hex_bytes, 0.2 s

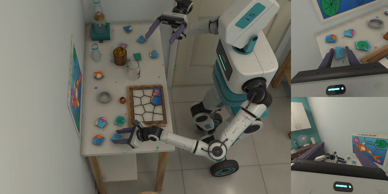R 85 1195 1112, -53 7 -84, -79 31 53, 128. L -125 1609 790, -75 62 23, 29 0 96, 50. Base. Camera 2433, 1 84 54, 100 -2 0

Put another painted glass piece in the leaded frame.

800800800800800800000800800800800800800C7C800800800
